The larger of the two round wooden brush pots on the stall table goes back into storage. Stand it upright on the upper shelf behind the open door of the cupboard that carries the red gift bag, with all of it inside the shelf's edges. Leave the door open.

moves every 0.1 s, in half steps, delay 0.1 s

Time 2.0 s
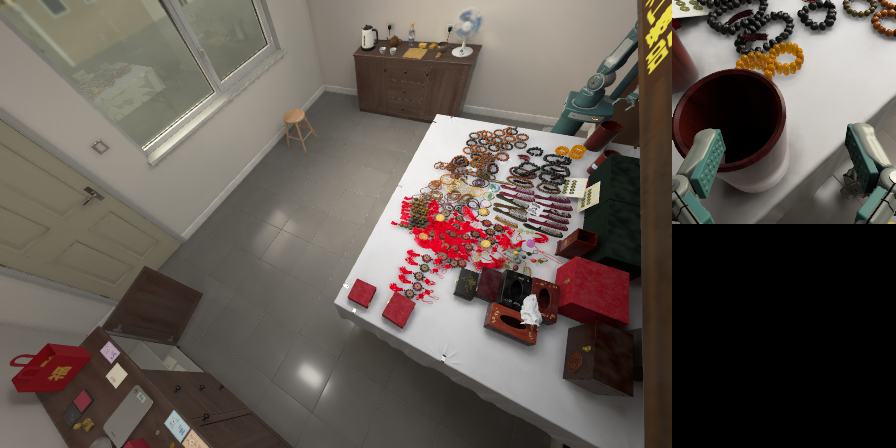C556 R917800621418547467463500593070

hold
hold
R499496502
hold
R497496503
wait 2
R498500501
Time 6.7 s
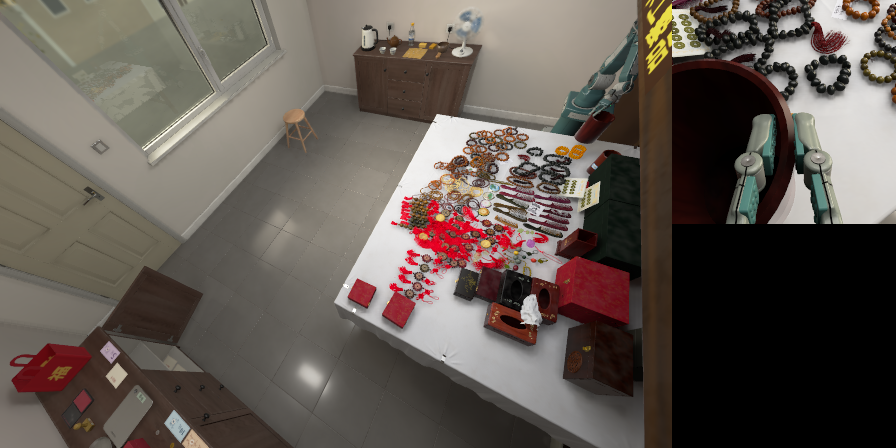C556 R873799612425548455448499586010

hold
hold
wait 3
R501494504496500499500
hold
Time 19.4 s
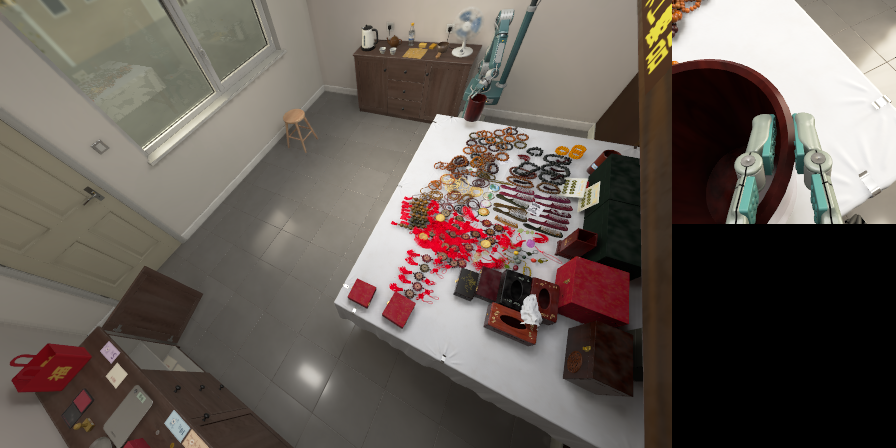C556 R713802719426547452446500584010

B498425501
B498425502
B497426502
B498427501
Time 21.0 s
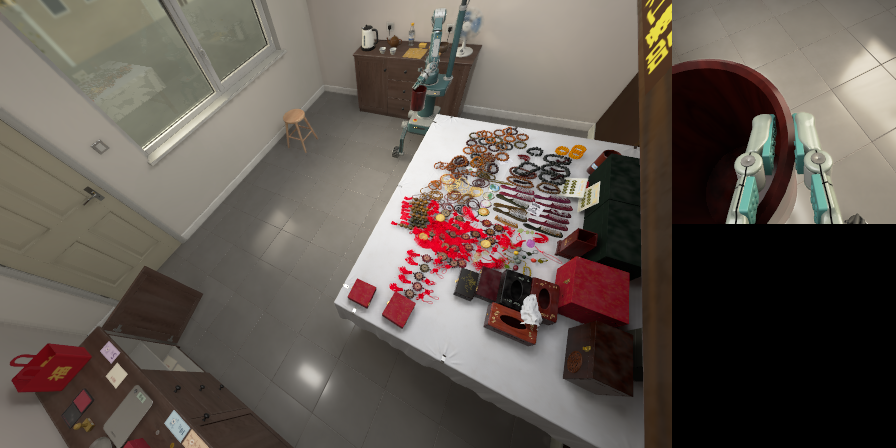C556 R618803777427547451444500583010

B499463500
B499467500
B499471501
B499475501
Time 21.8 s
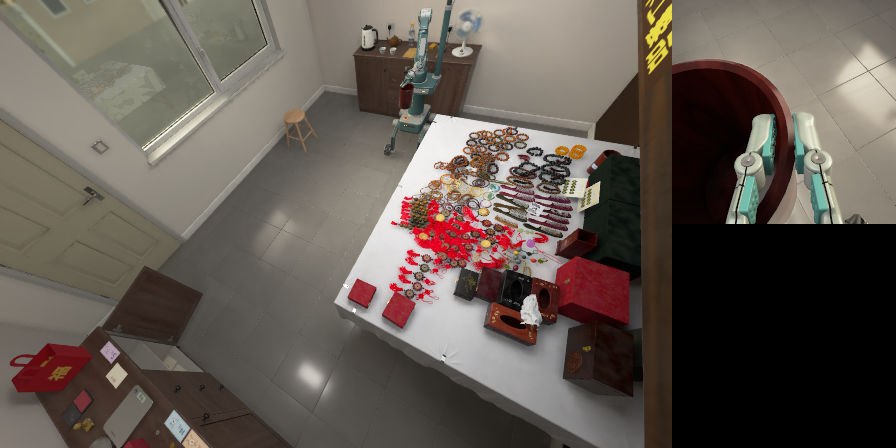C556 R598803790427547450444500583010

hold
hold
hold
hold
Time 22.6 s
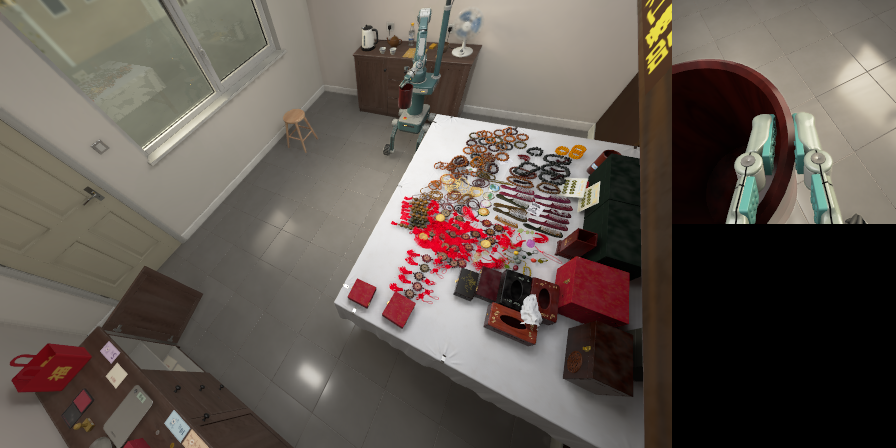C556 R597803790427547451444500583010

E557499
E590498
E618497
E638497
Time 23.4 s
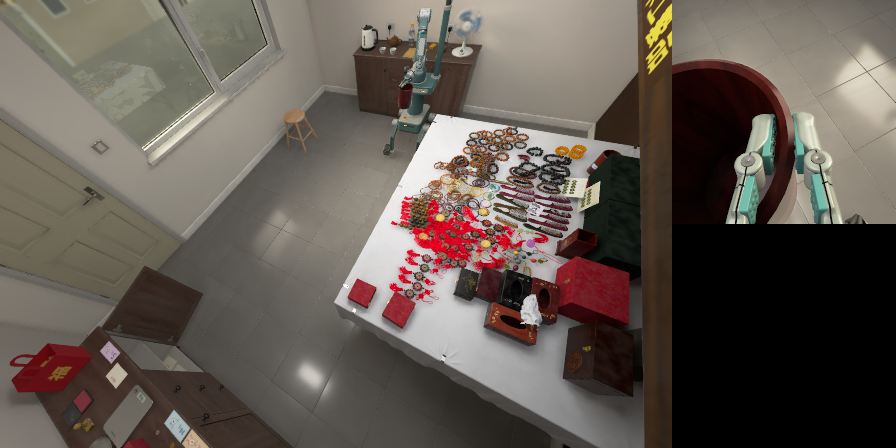C556 R597803790427547451444500583010

E576498
hold
hold
hold
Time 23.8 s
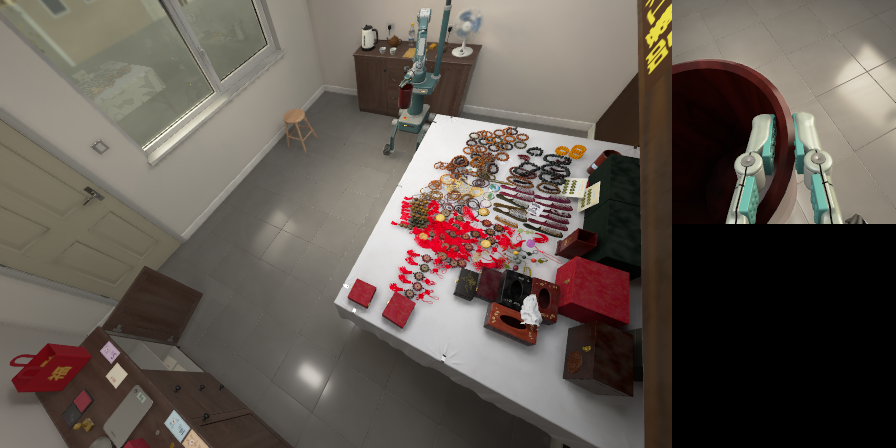C556 R597803790427547451444500583010

hold
hold
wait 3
B502500500
B506499500
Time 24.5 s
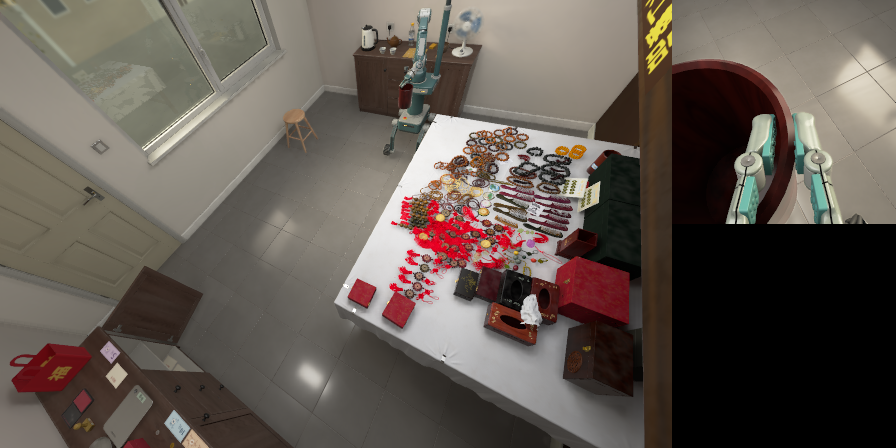C556 R597803790427547451444500583010

B510498500
B513496500
B516495500
B519495500
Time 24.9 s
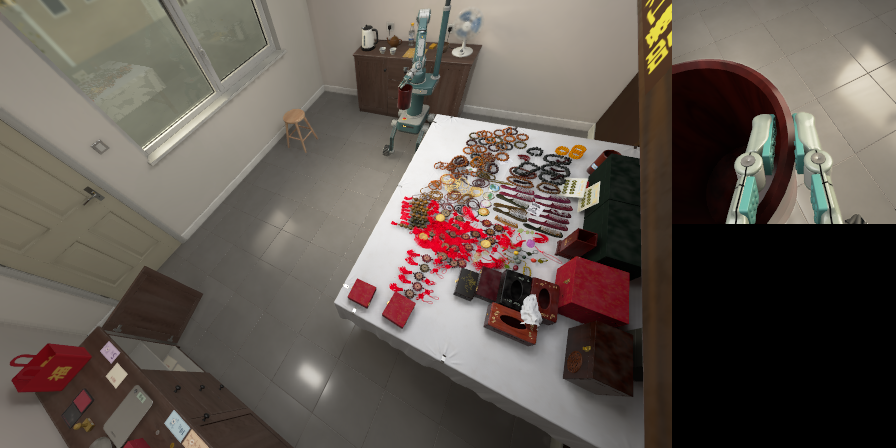C556 R594803787427547451444500583010

B523495500
B526494500
B529492500
B532491500
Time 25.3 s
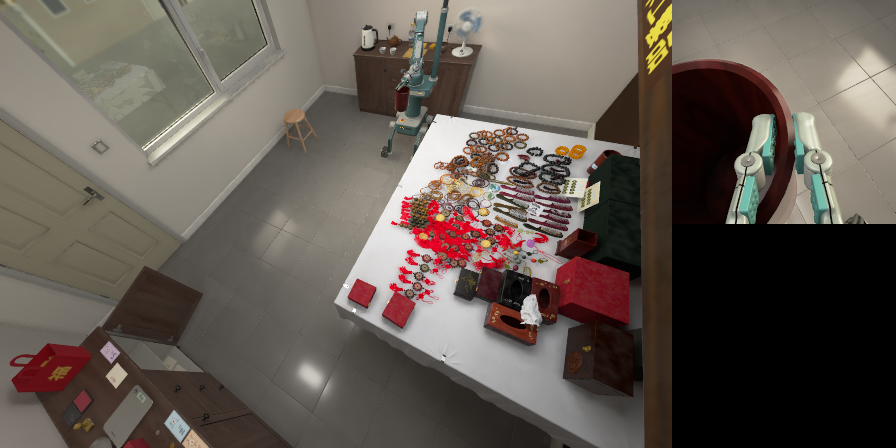C556 R587802779427547451444500583010

B535491500
B538491500
B541490500
B544489500
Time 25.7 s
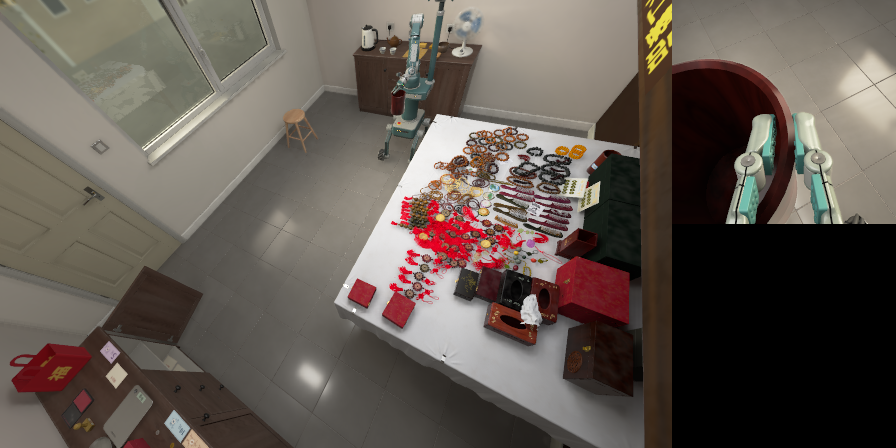C556 R575802768427547451444500583010

B547488501
B549487501
B551486500
B554486500
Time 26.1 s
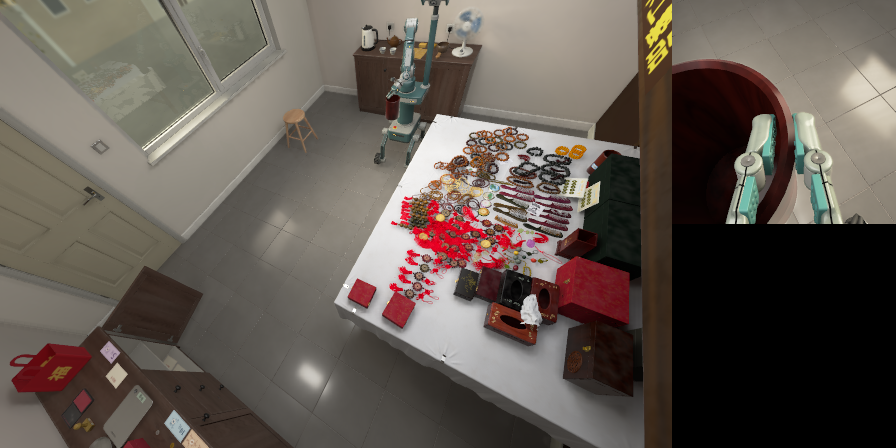C556 R561802752427547450444500583010

B556486500
B558485500
B560484500
B562484500
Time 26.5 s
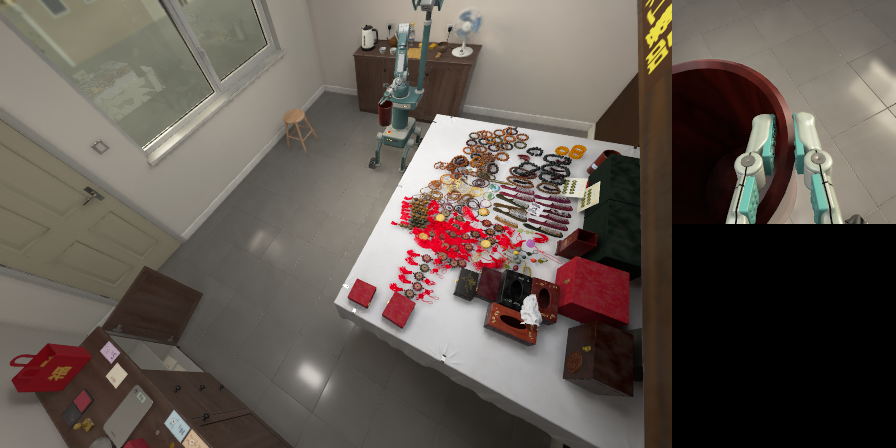C556 R543803734427547450444500583010

B565484500
B566483500
B568482500
B568482500
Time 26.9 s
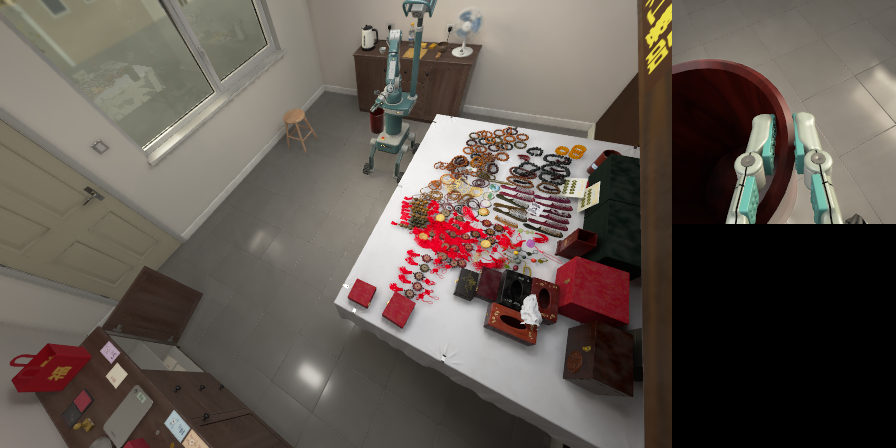C556 R523803713427547450444500583010

B569482501
B571482501
B573482500
B573481500
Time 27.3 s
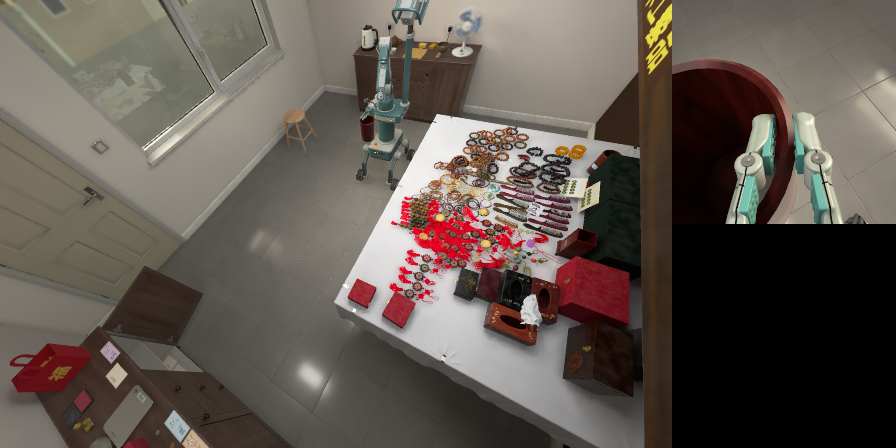C556 R501802690427547450444500583010

B573481500
B574481500
B574481500
B574481500
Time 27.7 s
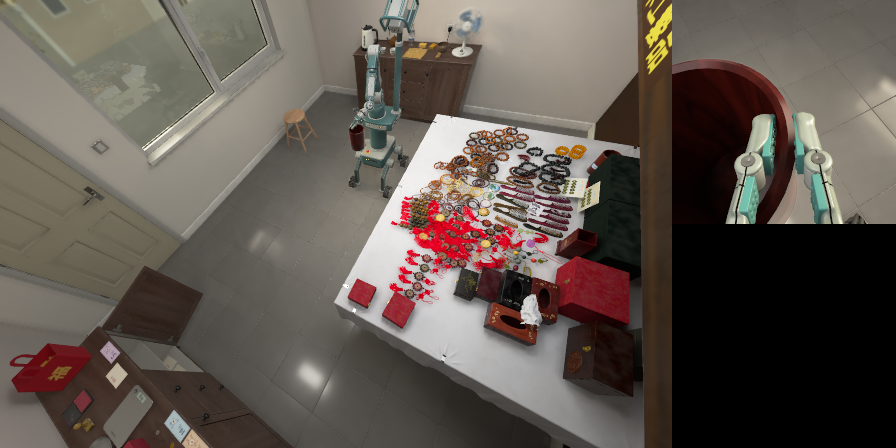C556 R478803666427547450444500583010

B574481500
B574481500
B574481501
B574481501
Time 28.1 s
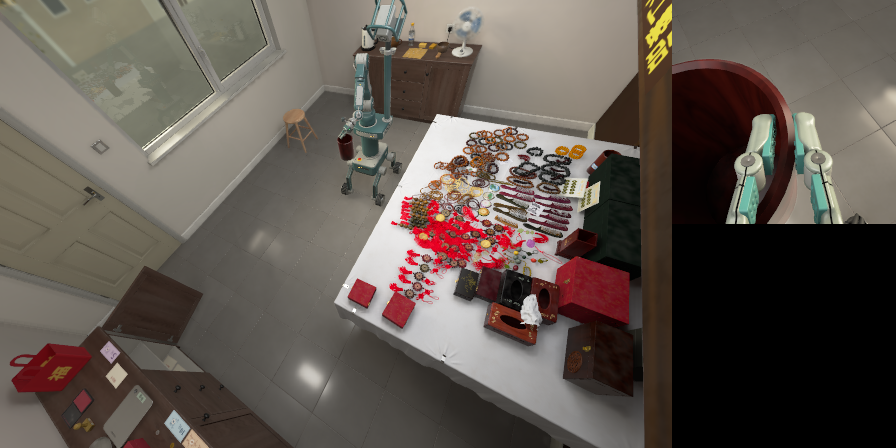C556 R455803642427547450444500583010

B573481500
B572481500
B571481500
B570482500
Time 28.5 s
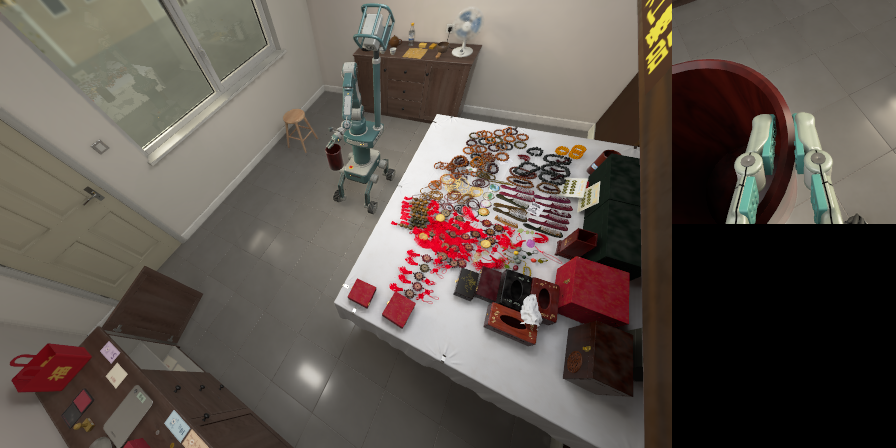C556 R433803618427547450444500583010

B568483500
B567483500
B566483500
B565483500
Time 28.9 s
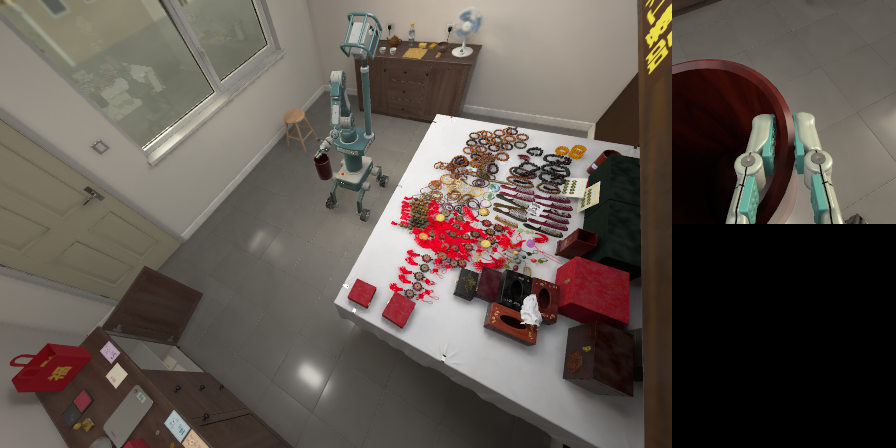C556 R412803596427547450444500583010

B562484501
B560485501
B559485500
B557485500
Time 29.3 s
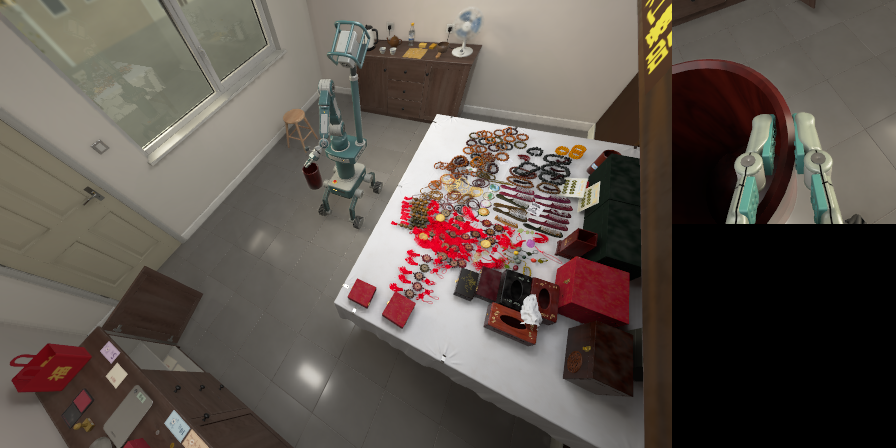C556 R393803575427547450444500583010

B554486500
B551487500
B549487500
B547488500
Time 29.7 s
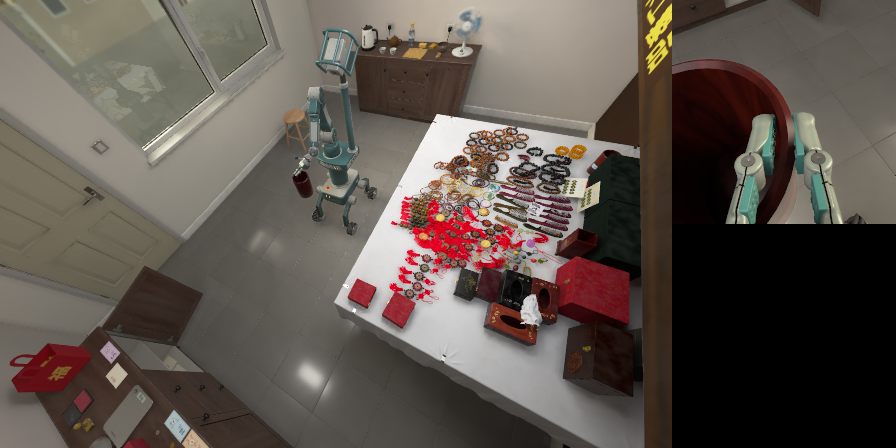C556 R376803558427547450444500583010

B544489500
B541489500
B538490500
B535491500
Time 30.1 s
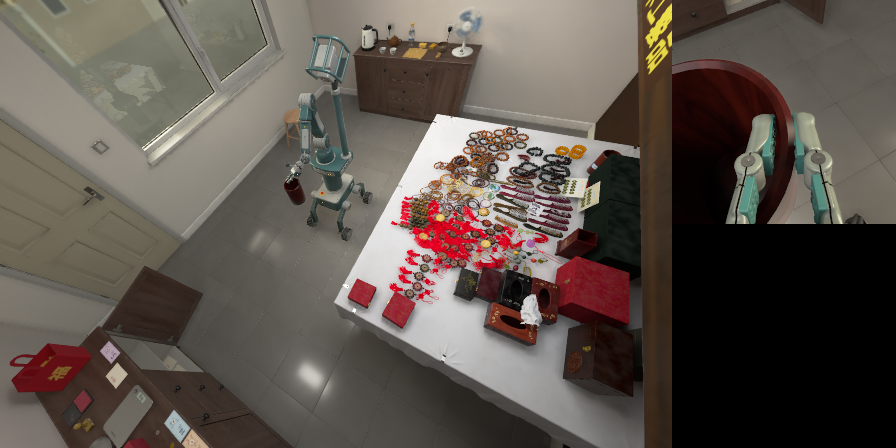C556 R363803544427547450444500583010

B532492500
B530492500
B526493500
B523494500
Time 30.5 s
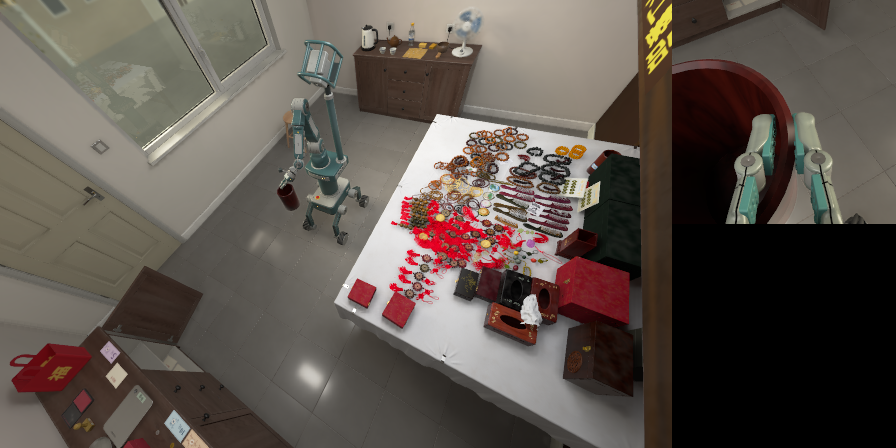C556 R353803534427547450444500583010

B519495500
B516496500
B513497500
B510498500
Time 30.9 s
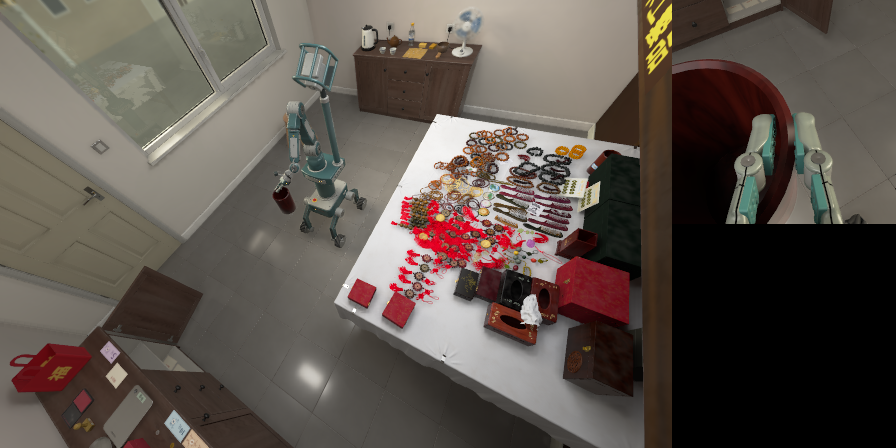C556 R347803528427547450444500583010

B506499500
hold
hold
hold
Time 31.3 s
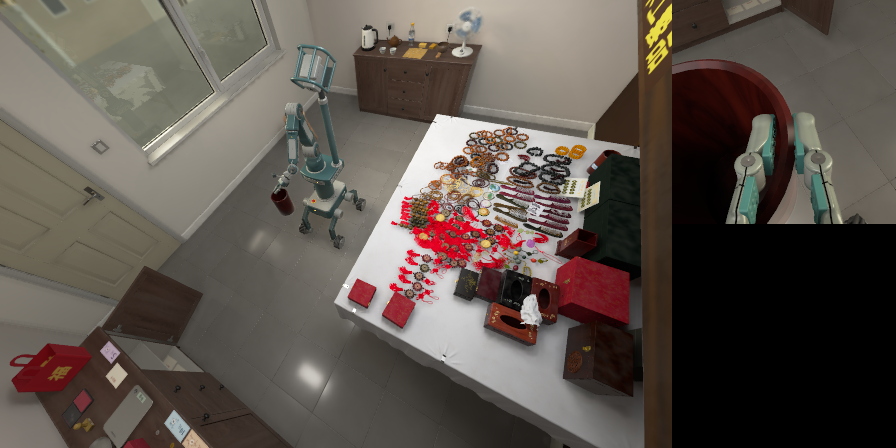C556 R346803526427547450444500583010

B502499500
B505499500
B509498500
B513497500
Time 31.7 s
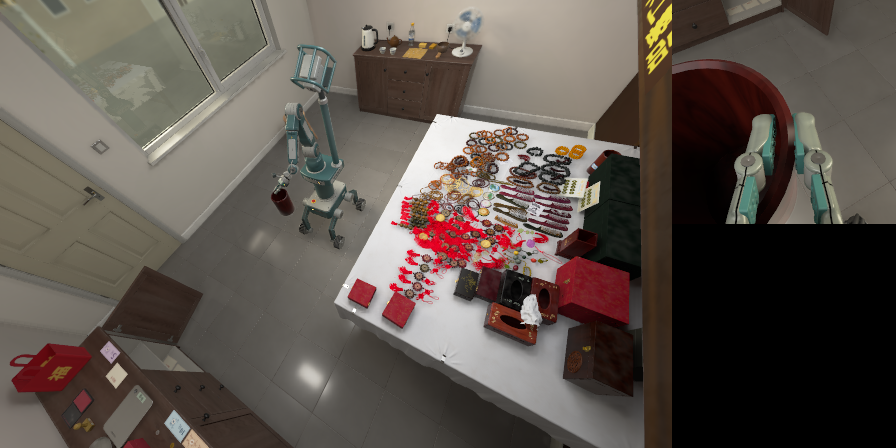C556 R345803525427547450444500583010

B518495500
B522494500
B525494500
B528493500
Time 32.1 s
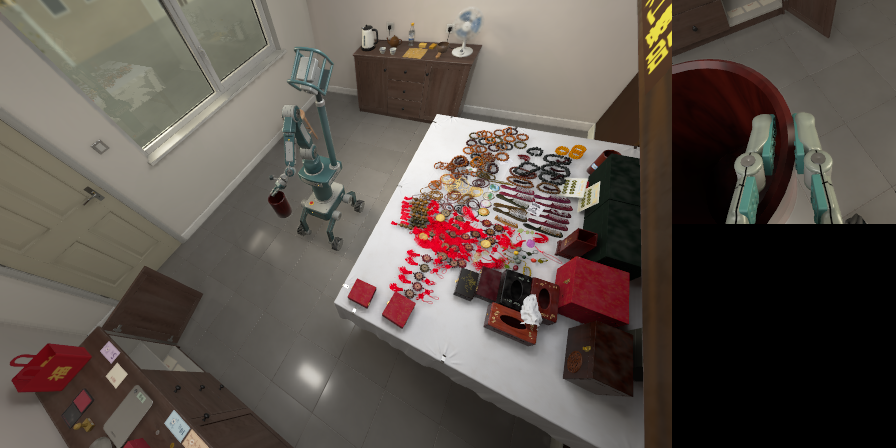C556 R339802519427547450444500583010

B532492500
B536491500
B540490500
B543489501
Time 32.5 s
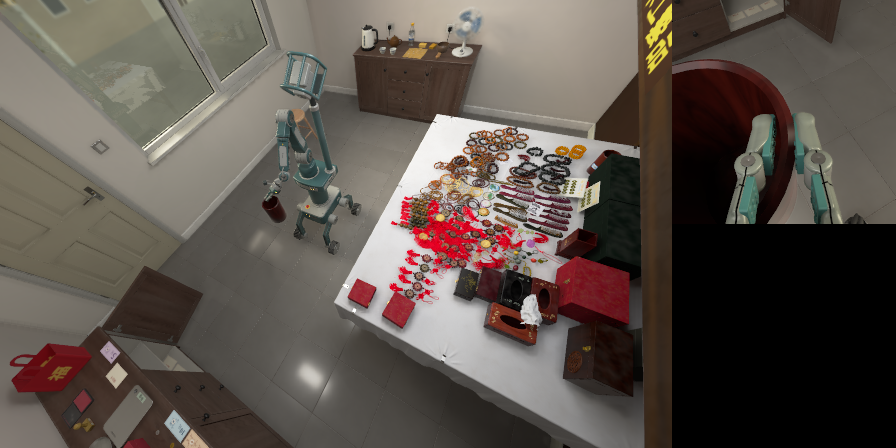C556 R329802508427547450444500583010

B546488501
B549487500
B552487500
B555486500
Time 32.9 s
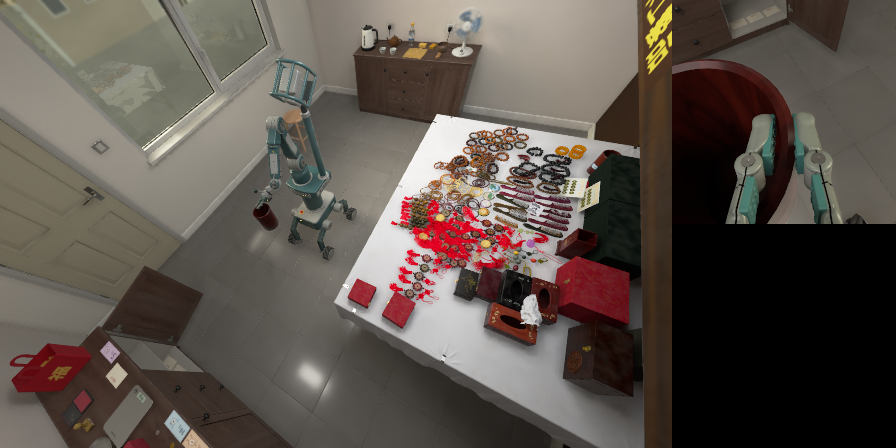C556 R315803493427547450444500583010

B558486500
B560485500
B562484500
B564483500
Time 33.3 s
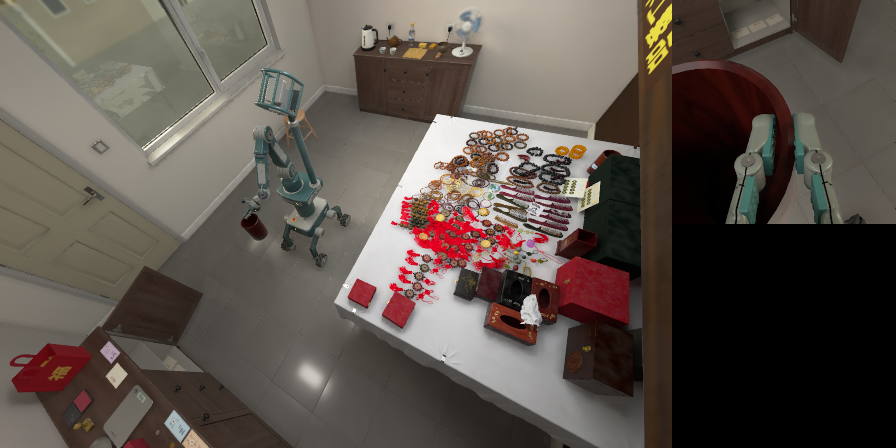C556 R297803473427547450444500583010

B567483500
B568483501
B569483501
B571482500
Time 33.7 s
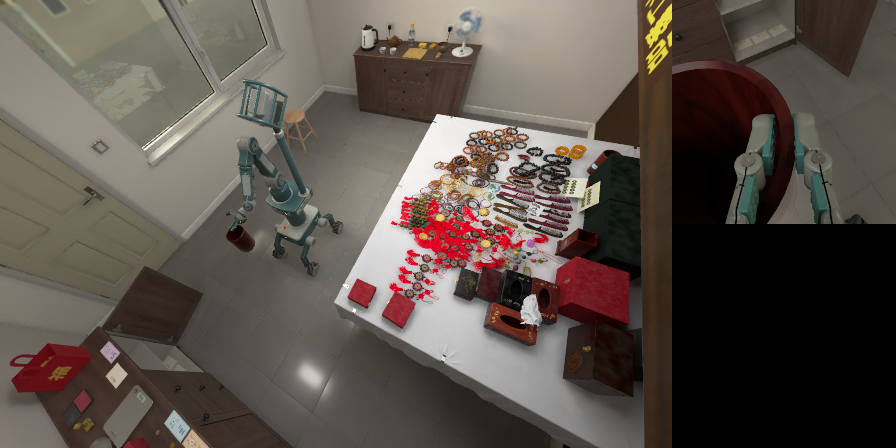C556 R276802452427547450443500582010

B572482500
B573481500
B573481500
B573481500
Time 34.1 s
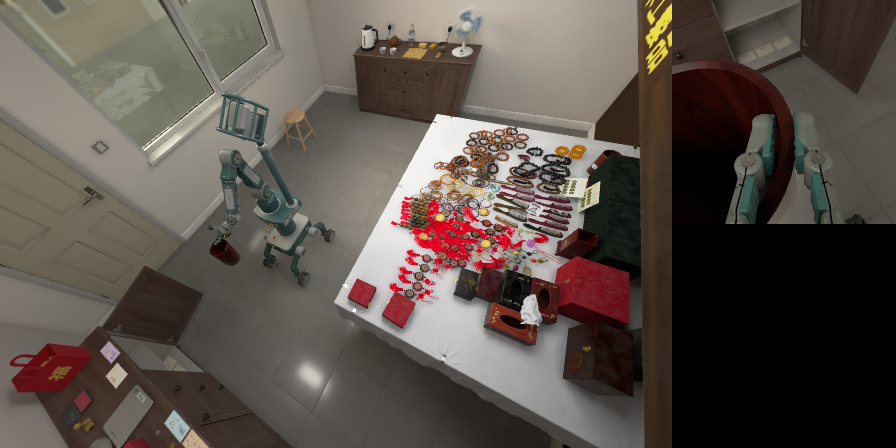C556 R254803428427547450443500582010

B573482500
B573482501
B574482501
B573481500
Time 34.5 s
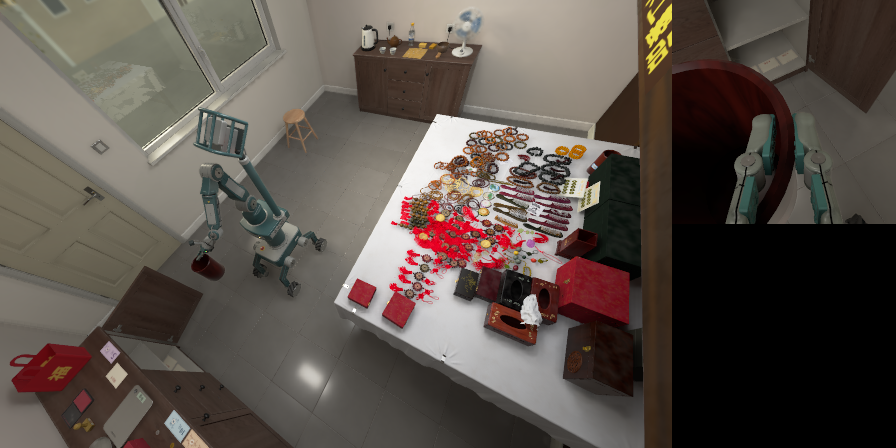C556 R232803404427547450443500582010

B572481500
B571482500
B570482500
B569483500
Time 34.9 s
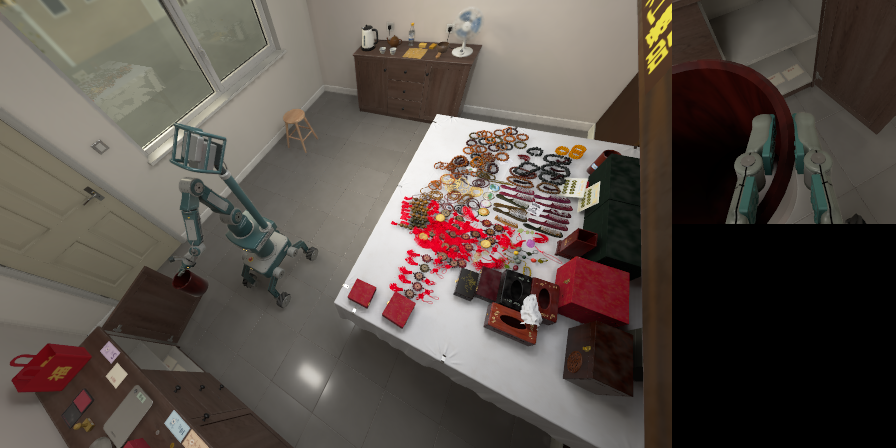C556 R210803380427547450443500582010

B567483501
B565484501
B563484500
B561484500
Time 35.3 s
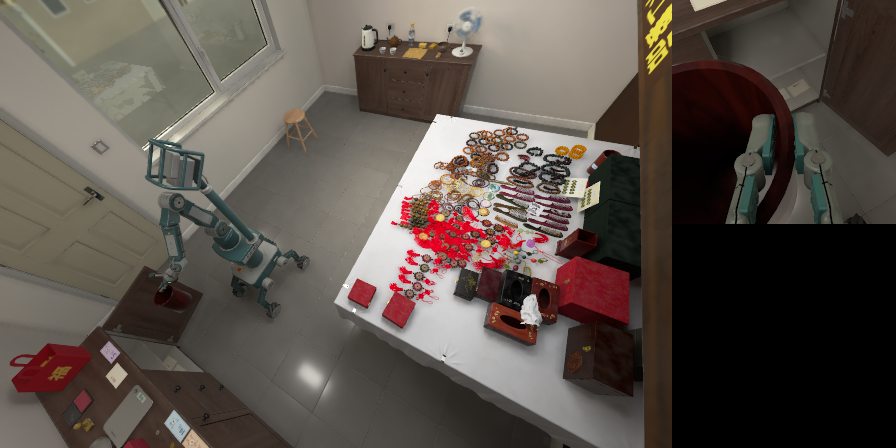C556 R190803358427547450443500582010

B559485500
B556486500
B553487500
B550487500
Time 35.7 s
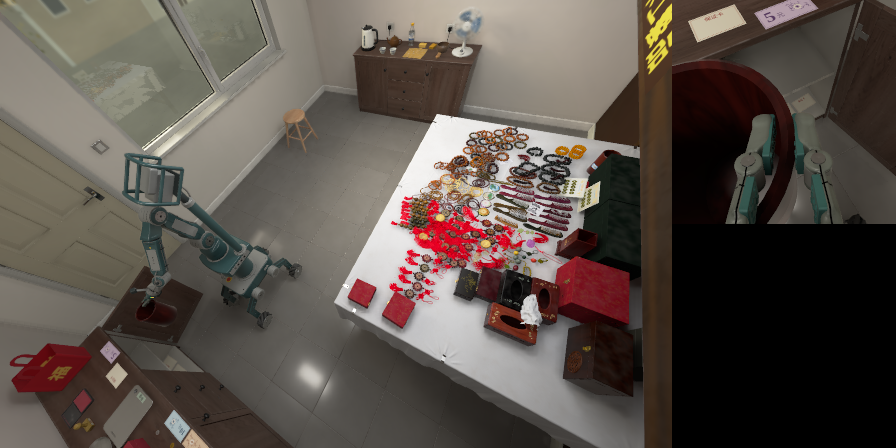C556 R172803339427547450443500582010

B547488500
B544489500
B541490500
B537490500
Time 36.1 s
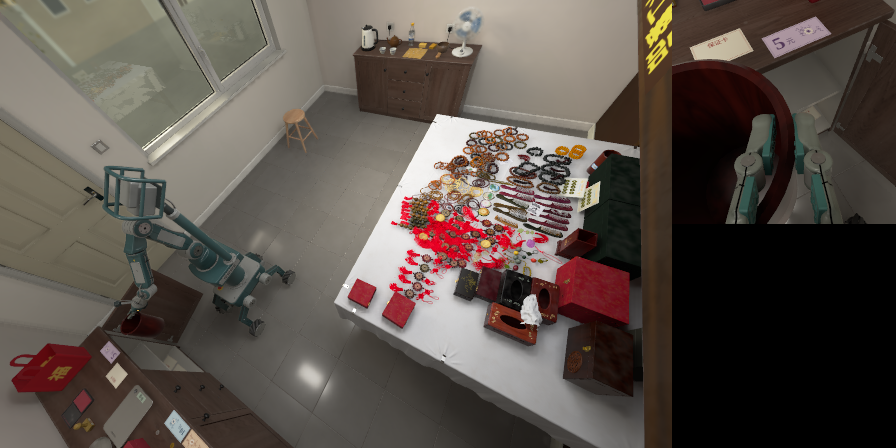C556 R158803324427547450443500582010

B533491500
B530492500
B527493501
B523495501
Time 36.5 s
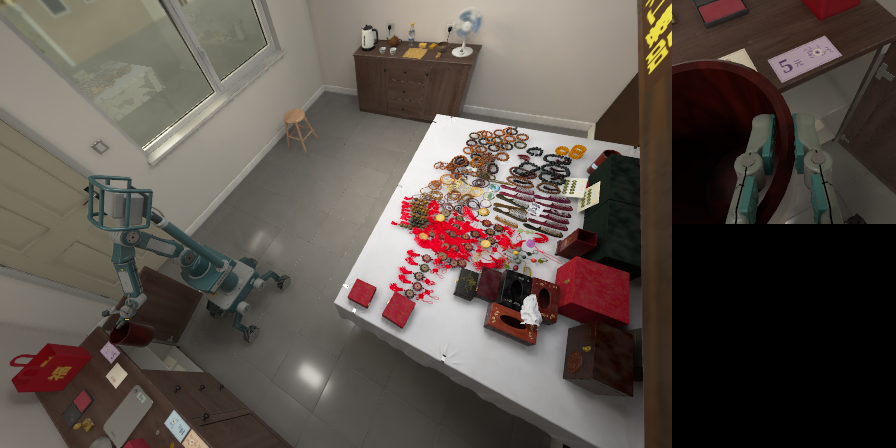C556 R148803313427547450443500582010

B518496500
B514496500
B510497500
B507498500
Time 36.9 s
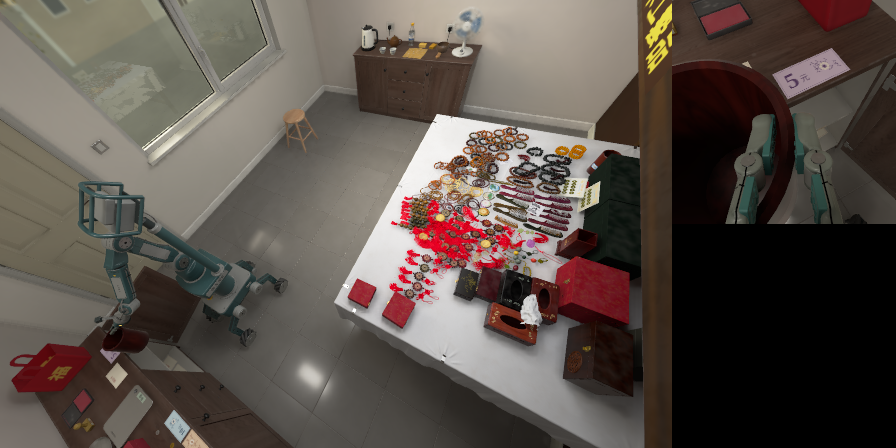C556 R142803307427547450443500582010

hold
hold
hold
hold
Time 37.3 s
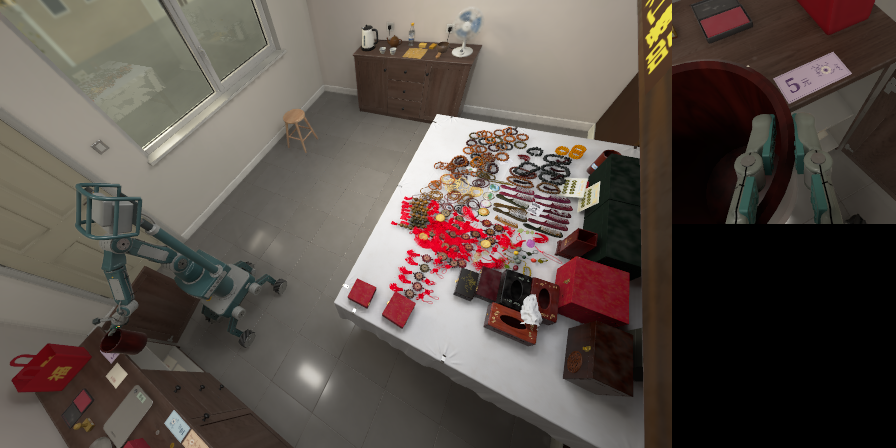C556 R142803306427547450443500582010

hold
R490514511497502499500
R480534517497504499500
R468554524499506498500
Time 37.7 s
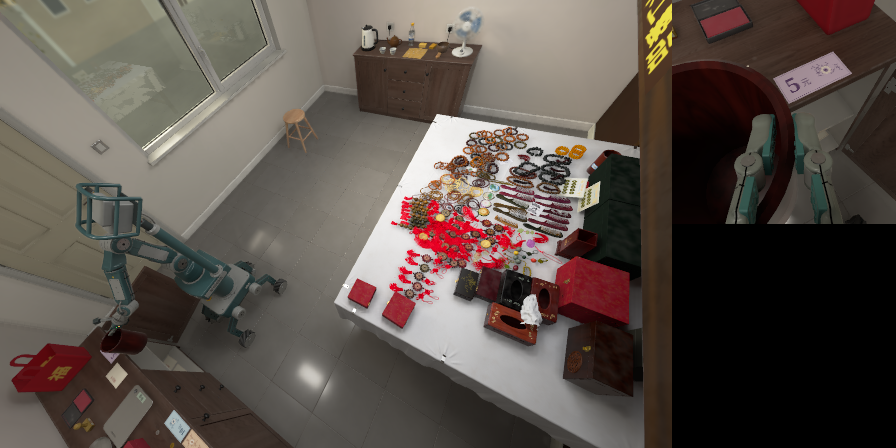C556 R140805308427546450444501583010

R461566529499508498500
R455580534500510500500
R454584536499510498500
R452584537499508498500
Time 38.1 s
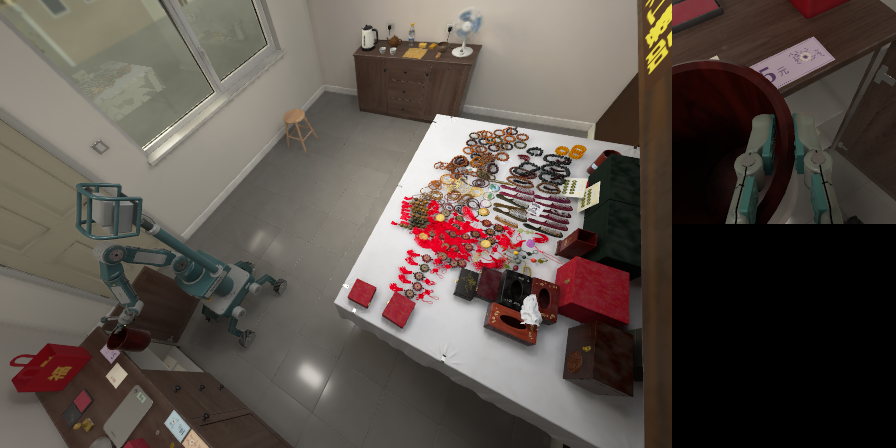C556 R131822313424546455449500586010

R452584537499508498500
R454584536499510498500
R454584536499510498500
R453584534499510498500
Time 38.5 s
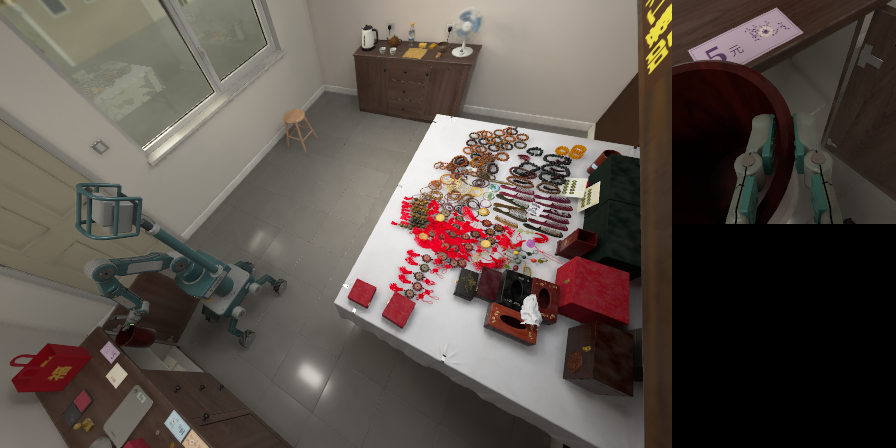C556 R121841320421546460455501589010

R455586530499510498500
R460588522499508498500
R464592510499506498500
R472594496
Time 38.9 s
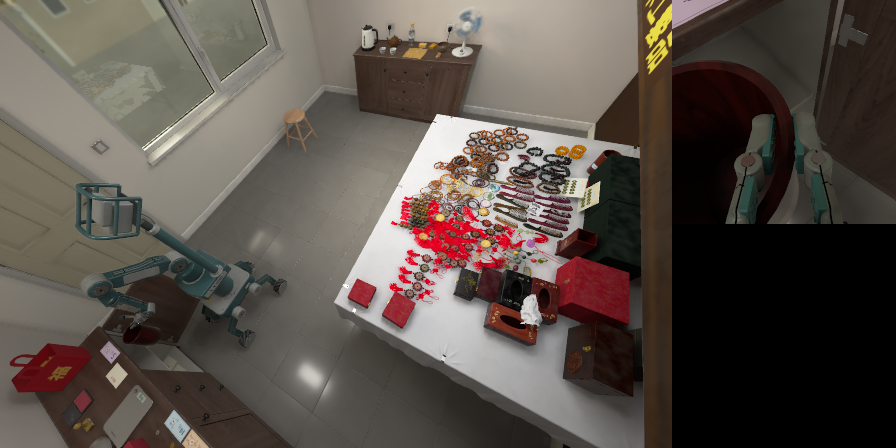C556 R111862326418546465461501592010

R479596485
R481596477
R482594471
R476586461
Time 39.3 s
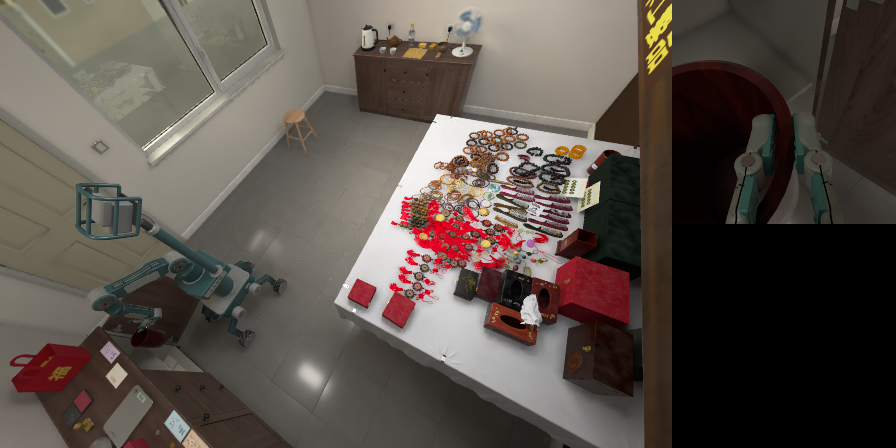C556 R106884322418546466462501593010

R469574449
R456552433499500498500
R448530419
R444514413
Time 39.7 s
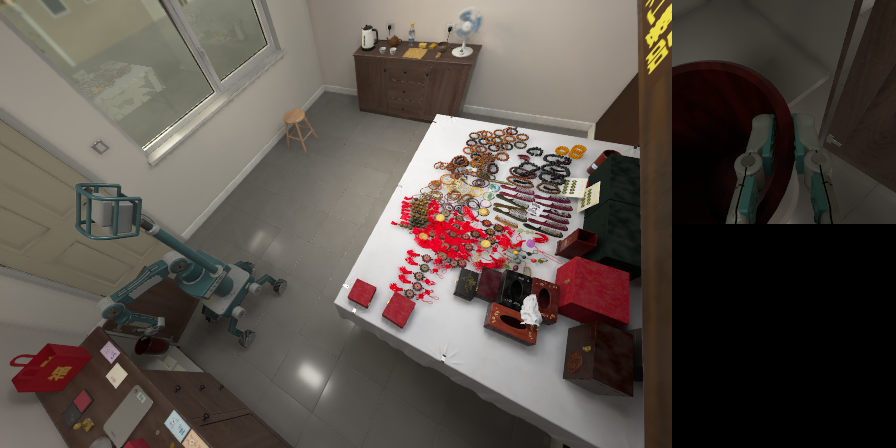C556 R098899310418547467463500593010

R445508414
R449504421
R455500427
R462498434
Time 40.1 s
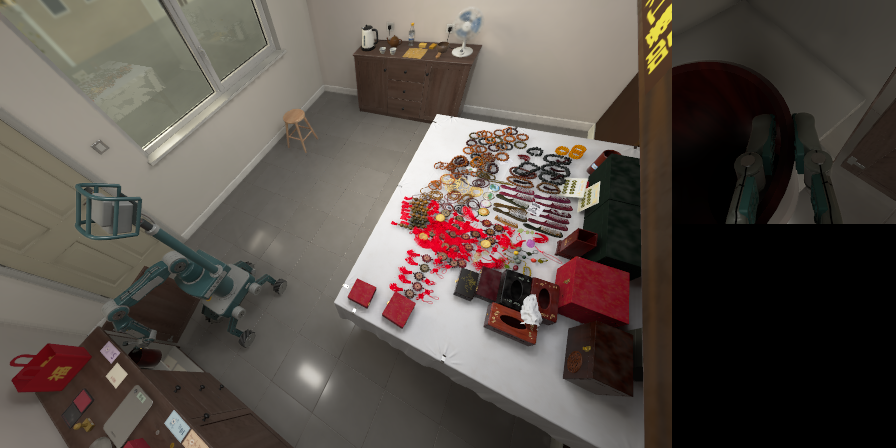C556 R086903292418547467463500593010

R467496443
R473494453
R478492460
R483494468
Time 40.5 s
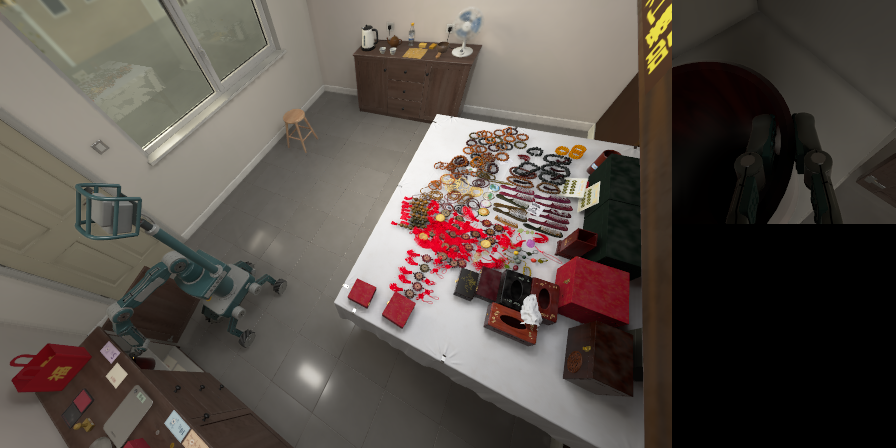C556 R079904281418547467462500593010

R487494480
R494492490
R498492497
hold
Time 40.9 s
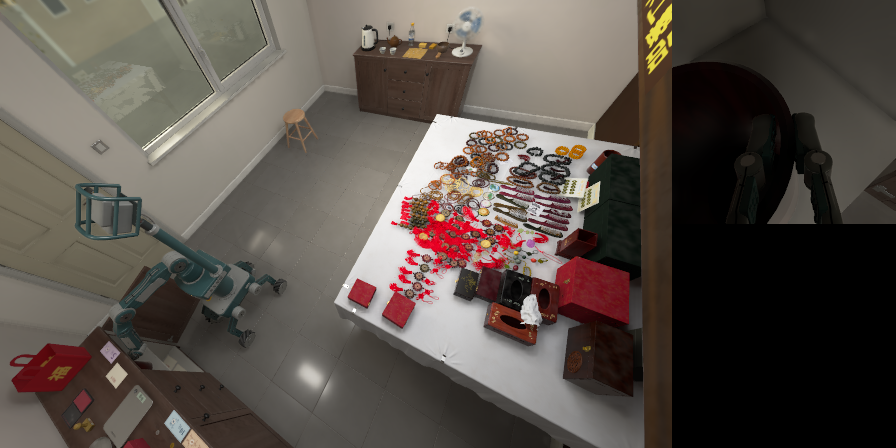C556 R076904277418547467462500593010

hold
R501496502
R501500502
R500506500
R500508500
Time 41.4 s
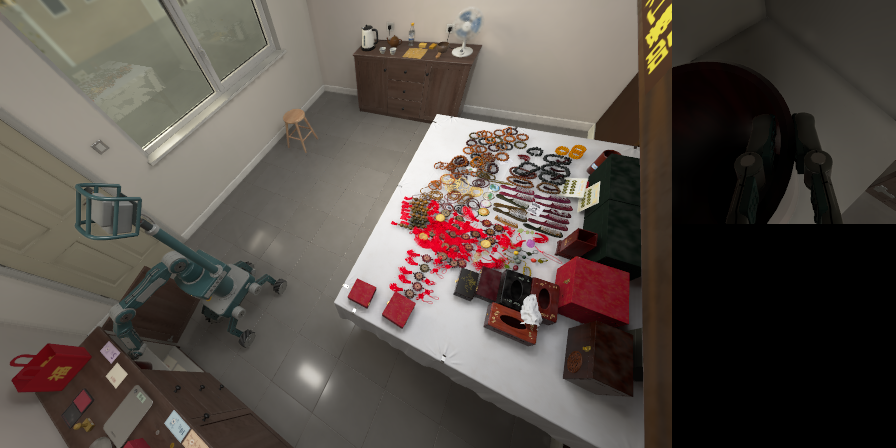C556 R076905277418547466462500593010

R503506501
R503502501
R501502502
R501504502
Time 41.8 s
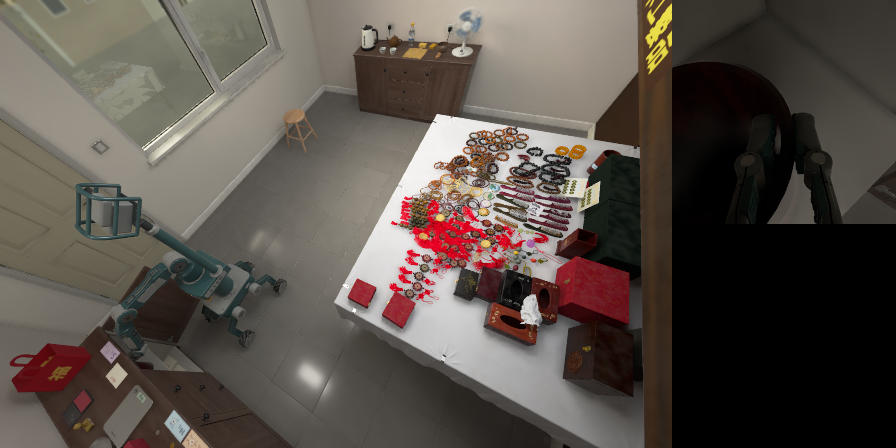C556 R076907277418547466462500593010

R501504502
R501504502
R501504502
R501494502497500499500
